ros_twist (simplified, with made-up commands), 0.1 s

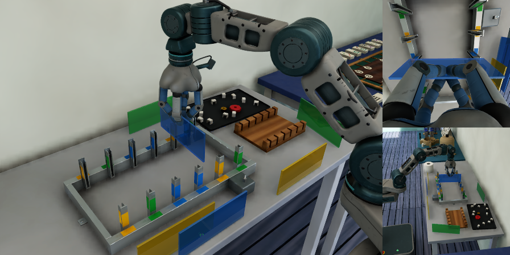R 682 27 204, -1 0 -100, -60 80 0, 5, tips 0 -11 156, 11 0 156, 0 13 156, -13 0 156. Base. Camera 73 568 692, 61 -58 -54, -68 -73 2

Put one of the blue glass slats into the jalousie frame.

twist: {linear: {x: 0.013, y: 0.029, z: -0.057}, angular: {x: -0.01, y: 0.03, z: 0.20}}
gripper: {position: 0.000}
thumb: {thumb_x: 0.000, thumb_y: 0.000, thumb_z: 0.000}
index: {index_x: 0.000, index_y: 0.000, index_z: 0.000}
middle: {middle_x: 0.000, middle_y: 0.000, middle_z: 0.000}
ring: {ring_x: 0.000, ring_y: 0.000, ring_z: 0.000}
cmd_vel: {linear: {x: 0.000, y: 0.000}, angular: {z: 0.00}}
